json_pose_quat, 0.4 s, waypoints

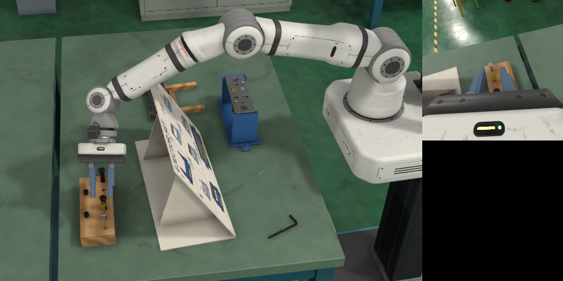R 816 162 970, 14 68 -72, 98 -20 0, 30. Base. Camera 807 1393 2195, -16 -74 -66, -98 20 1
{"arm": {"position": [0.816, 0.162, 0.970], "rotation": [0.237, -0.720, -0.585, -0.288], "gripper": 0.030}, "base": [0.000, 0.000, 0.000]}

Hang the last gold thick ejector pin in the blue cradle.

{"arm": {"position": [0.816, 0.161, 0.967], "rotation": [0.237, -0.724, -0.580, -0.289]}}
